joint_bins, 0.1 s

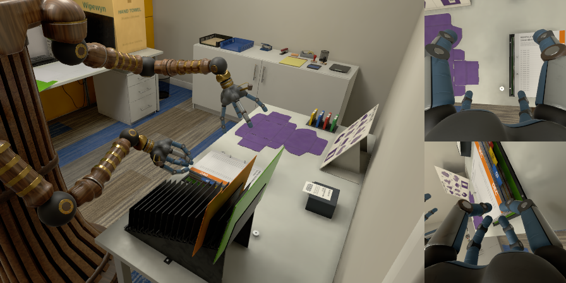R joints -6 34 -84 97 -23 -76 -69, 539 352 92, 78 39 -49, -62 40 -67, 28, tips 0 -24 179, 26 0 179, 0 24 179, -23 0 178. L joints 84 66 -79 101 62 -72 133, 720 608 238, 54 0 -84, 44 -86 28, 195, tips 0 110 179, 110 0 179, 0 -110 179, -110 0 179. Torso joints 350. Base. Camera 988 -654 896, -27 81 -53, 93 35 6

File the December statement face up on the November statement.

136 130 122 137 125 128 121 36 128 128 128 127 128 128 128 128 128 128 128 128 128 128 128 128 128 128 128 255 128 128 128 128 128 128 128 128 128 128 128 128 128 128 128 128
